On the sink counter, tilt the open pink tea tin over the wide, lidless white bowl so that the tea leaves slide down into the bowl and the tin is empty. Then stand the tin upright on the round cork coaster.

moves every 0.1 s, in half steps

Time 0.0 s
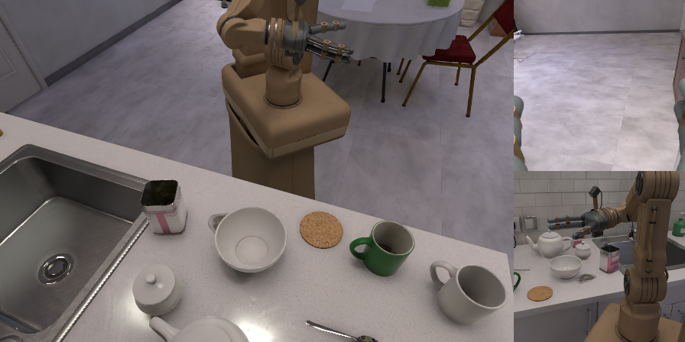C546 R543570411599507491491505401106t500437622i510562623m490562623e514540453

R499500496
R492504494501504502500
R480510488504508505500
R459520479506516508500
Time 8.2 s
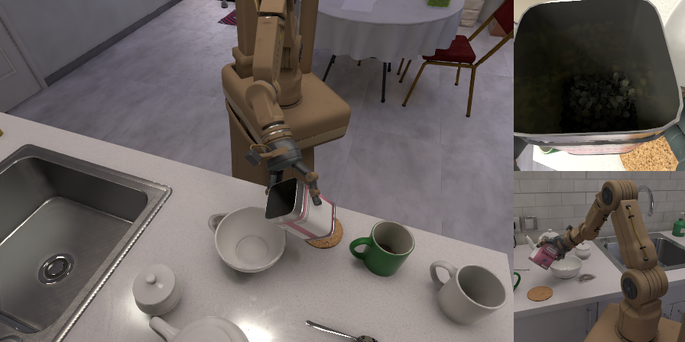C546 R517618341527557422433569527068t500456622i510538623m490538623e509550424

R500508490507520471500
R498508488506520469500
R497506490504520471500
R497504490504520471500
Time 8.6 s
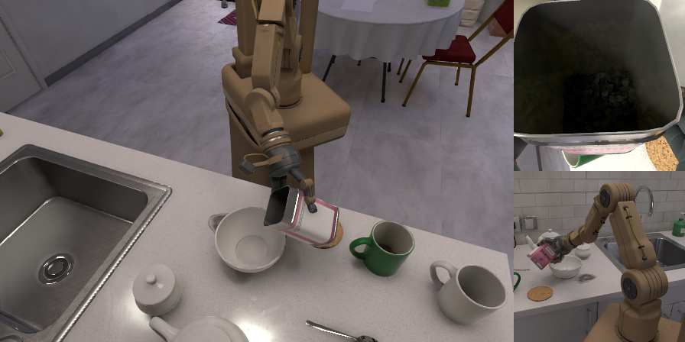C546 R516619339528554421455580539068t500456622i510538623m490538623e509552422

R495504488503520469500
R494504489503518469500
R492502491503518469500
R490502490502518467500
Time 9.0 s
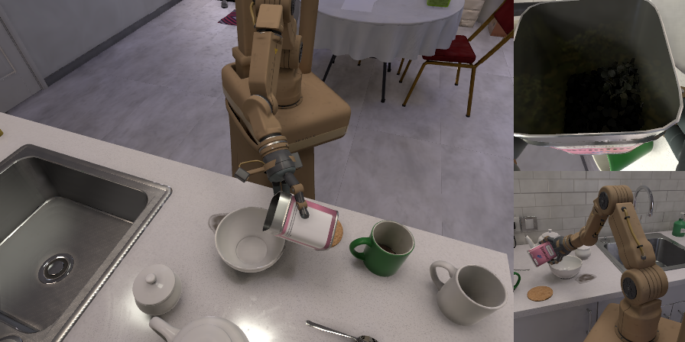C546 R515620337528549418482587546068t500456622i510538623m490538623e508554419

R488500492500516469500
R488498492500516469500
R488496492502516467500
R486496493500514466500
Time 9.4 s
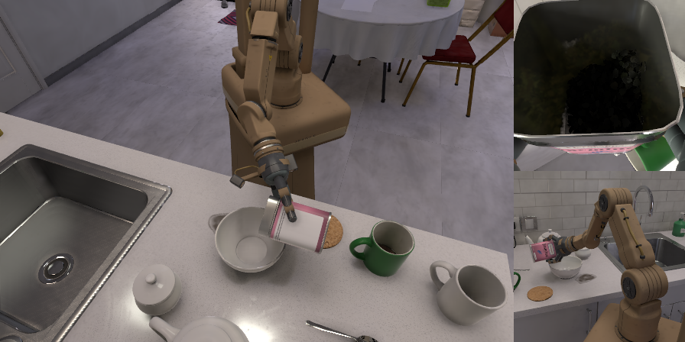C546 R513619335529543414511587547068t500456622i510538623m490538623e506556418

R485496494499514467500
R485496494500512469500
R485496494499510470500
R485494497498510473500
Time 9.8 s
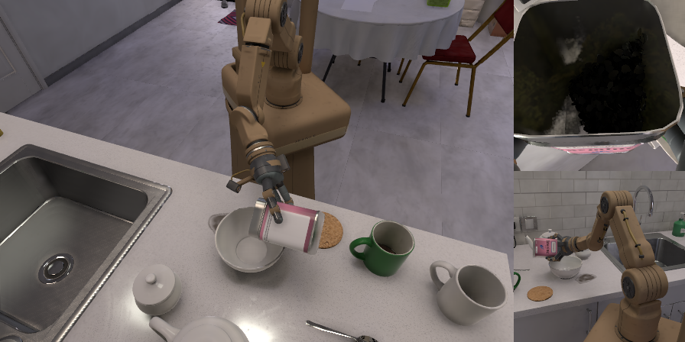C546 R510618334531535411536582545068t500456622i510538623m490538623e503558416

R486494499500510474500
R487494497498508476500
R487494497498506478500
R486494499499506480500
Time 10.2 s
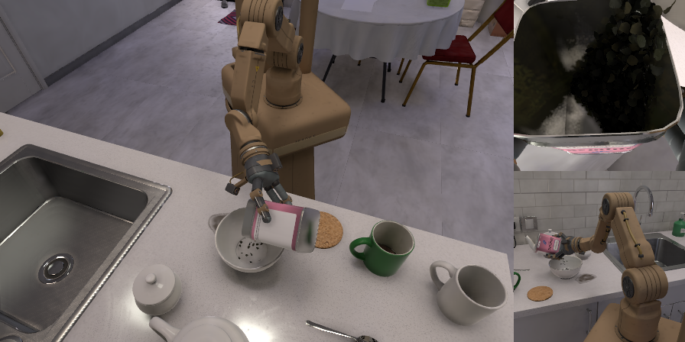C546 R507617333531529409552575541068t500456622i510538623m490538623e501559416

R486494499499506480500
R489494499498504478500
R489492499498504478500
R487492500499504480500
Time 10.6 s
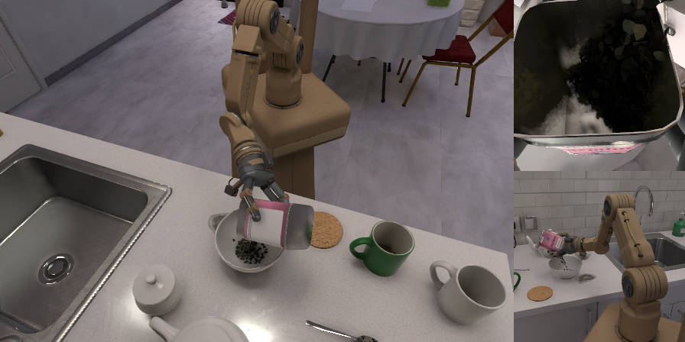C546 R504615333532522408566564538068t500456622i510538623m490538623e499561416

R487492500499504480500
R486492499498504478500
R486494499498504478500
R487492500498502478500
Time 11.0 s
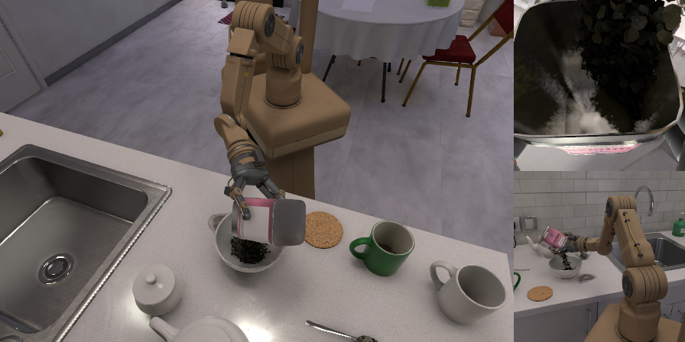C546 R501613333532516407577553535068t500456622i510538623m490538623e497562415

R487490500498502478500
R487492500499502480500
R490494500497502484500
R493496501498502488500
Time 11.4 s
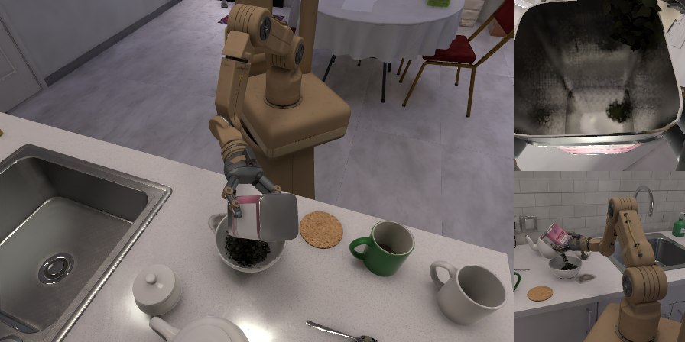C546 R498611334533509406585541534068t500456622i510538623m490538623e495563415

hold
R499498498
hold
hold
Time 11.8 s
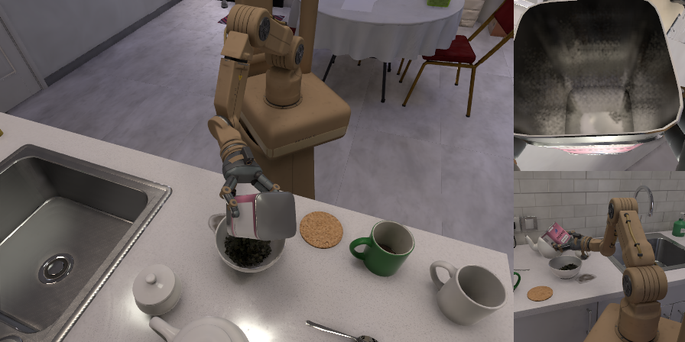C546 R498611334532508406586539533068t500456622i510538623m490538623e494563415

hold
hold
hold
hold
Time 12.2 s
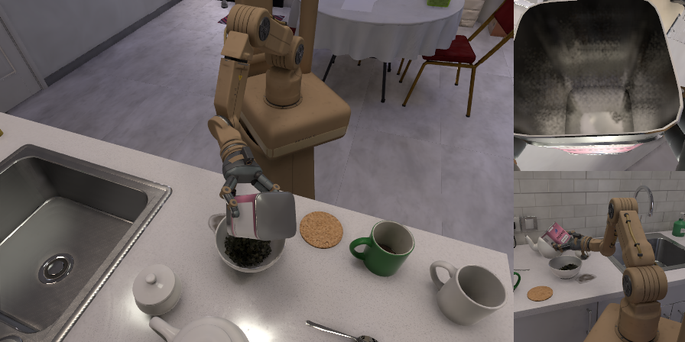C546 R498611334532508406586539533068t500456622i510538623m490538623e494563415

hold
R503500500502498506500
R503500500506496513500
R504498502508494519500
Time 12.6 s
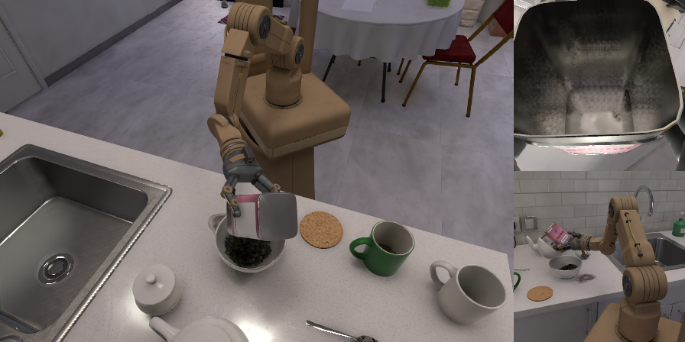C546 R498611334533512407583543535068t500456622i510538623m490538623e495562416

R507498502512494524500
R507498502513492528500
R507498502513492528500
R507498502513492528500
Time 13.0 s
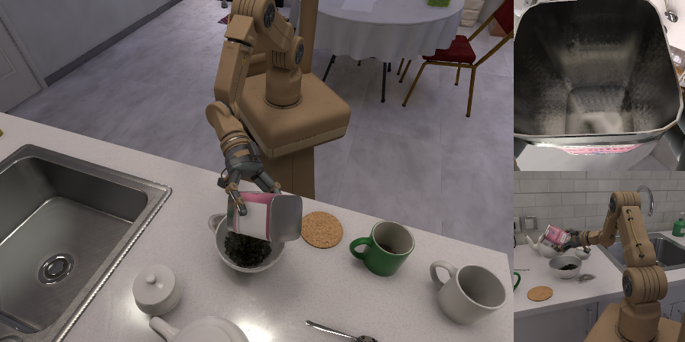C546 R500611335535528410571555544068t500456622i510538623m490538623e497558419

R506498501510492531500
R503498500497486544500
R500500500481476559500
R500500500475470570500
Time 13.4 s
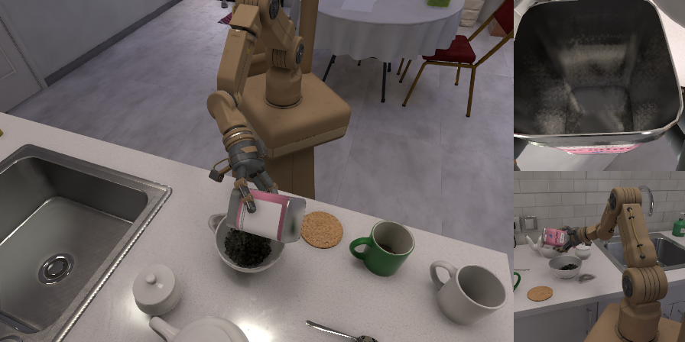C546 R500611335533537413542576549068t500456622i510538623m490538623e499555421

R500500497471468575500
R500500497468466578500
R500500500470466579500
R500500500471466578500
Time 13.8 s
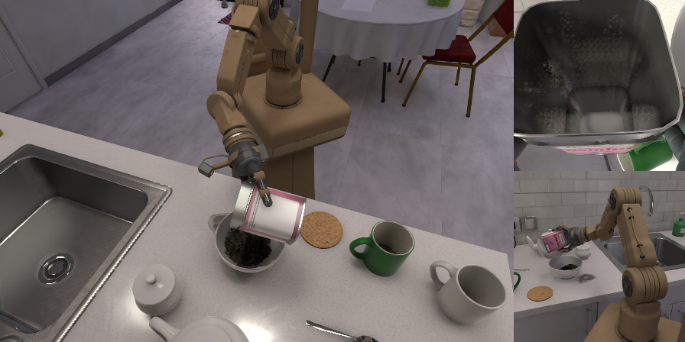C546 R500611335533537413479593531068t500456622i510538623m490538623e499555421

R500500500470466577500
R499500498472470573500
R504500502475472564500
R531500516484478547500
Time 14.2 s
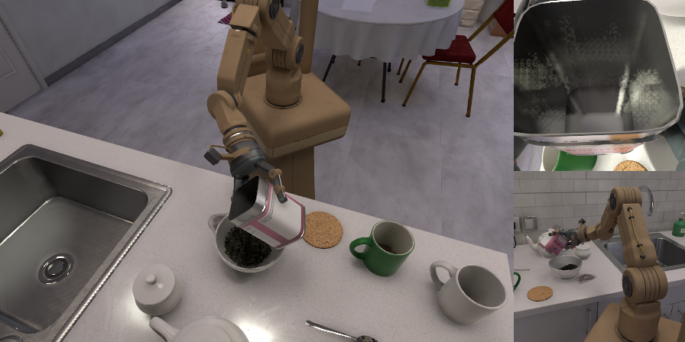C546 R501611335533537413428569502068t500456622i510538623m490538623e499555421

R558500530493482532500
R576502539497482528500
R581504542497482531500
R577512540498480533500
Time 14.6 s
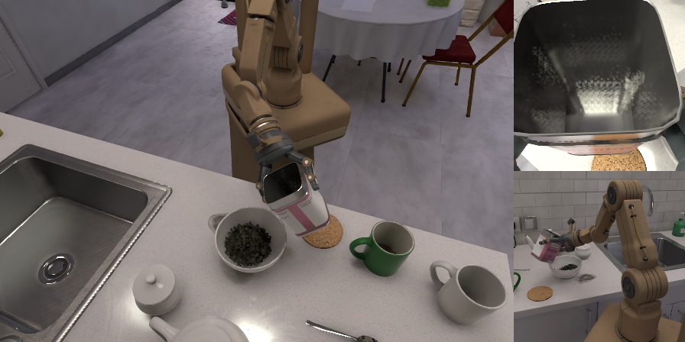C546 R516611344535542416414549489068t500456622i510538623m490538623e507549426

R568518535498478533500
R557526528497478531500
R545534523497480531500
R531544516498480533500
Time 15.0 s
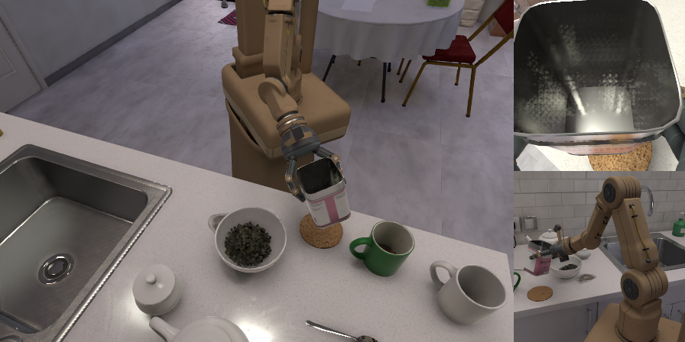C546 R529617351536549420407526474068t500456622i510538623m490538623e513547428

R522550511498480533500
R515558506497480531500
R507562502497482528500
R500558500500490518500
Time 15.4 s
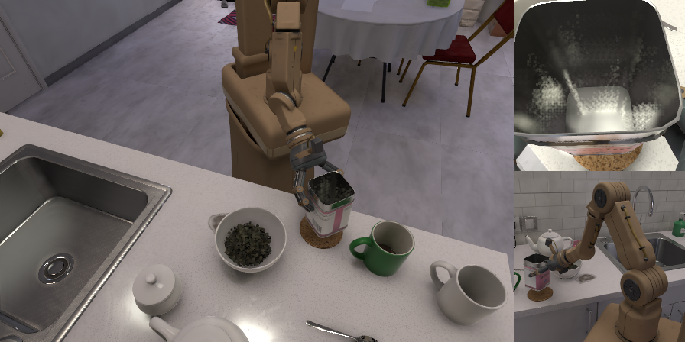C546 R533630353535556424408502460068t500456622i510538623m490538623e514552421

R500548500
R500532500
R499518498
hold
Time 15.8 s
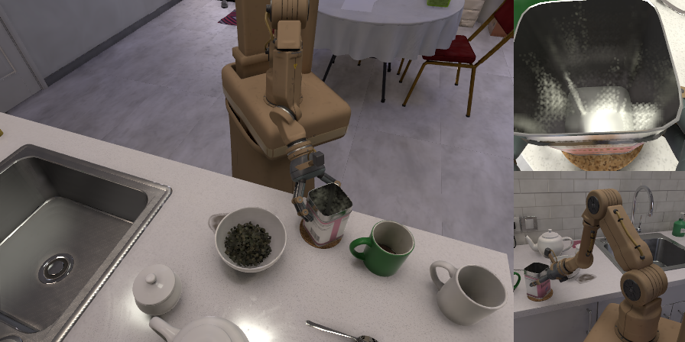C546 R533637353534557425409500459068t500456622i510538623m490538623e515556416

hold
R499502498t500522498i500481498m500481498
Rt500508500i500494500m500494500
Rt500499500i500501500m500501500
Rt500499500
R500502500t500499500i500502500m500502500
Rt500498500i500502500m500502500
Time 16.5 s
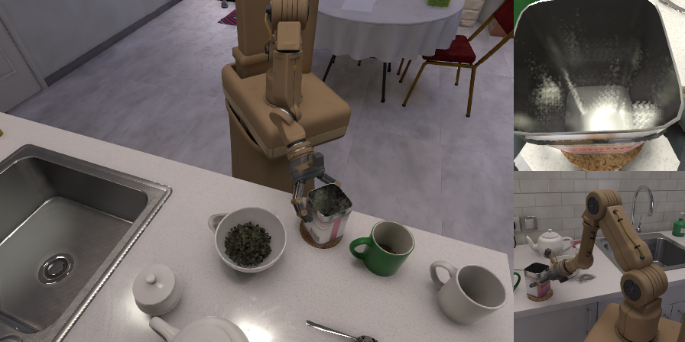C546 R533638353534557425409500459073t500453622i510540623m490541623e514556416

Rt500495500i500507500m500507500
R499498498t500491500i500512500m500512500
R495490504t500488500i500516500m500516500
R493478514t500487500i500518500m500517500
R488460526
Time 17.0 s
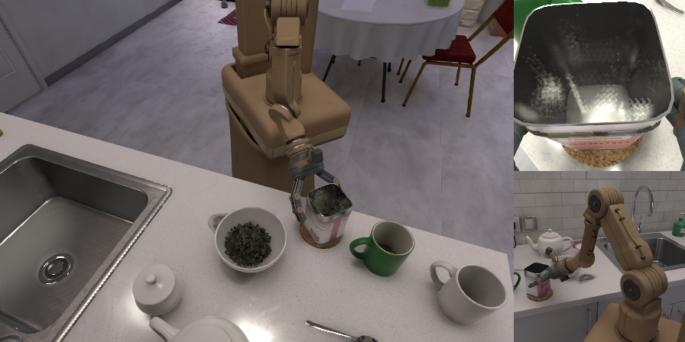C546 R532635354534557425409500459101t500441622i510556624m490556624e514554418

R482444535
R481434539i500501500m500502500
R482428538
R482428535500498500500
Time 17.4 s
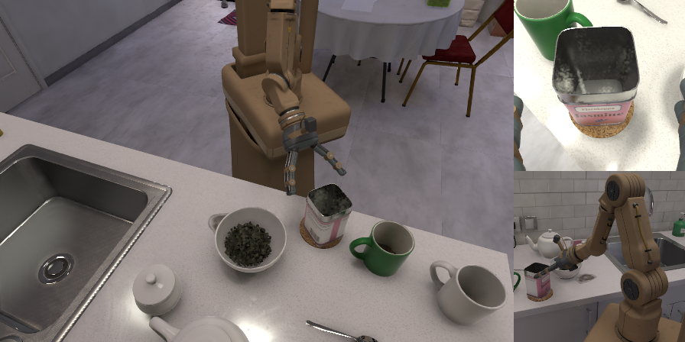C546 R528621363534557425409500459106t500436622i510563623m490563623e513544434

R484434531
R488452520
R492470512
R495486504
